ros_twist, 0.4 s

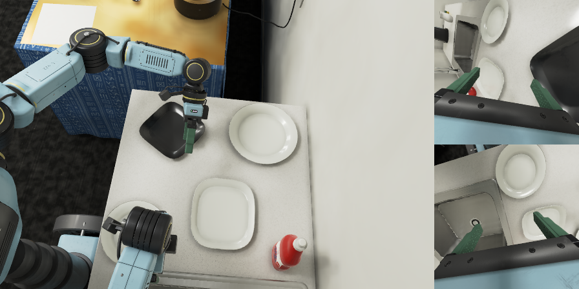R 421 18 1120, 0 0 -100, 0 100 0, 110. L 452 346 1023, -5 -72 -70, -13 70 -71, 110. Camera 505 -106 1924, 3 45 -89, 99 7 7

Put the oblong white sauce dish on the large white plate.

right_twist: {linear: {x: 0.000, y: 0.000, z: 0.000}, angular: {x: 0.00, y: 0.00, z: 0.00}}
right_gripper: {position: 0.110}
left_twist: {linear: {x: 0.160, y: -0.078, z: 0.019}, angular: {x: 0.00, y: -0.09, z: -0.09}}
left_gripper: {position: 0.110}
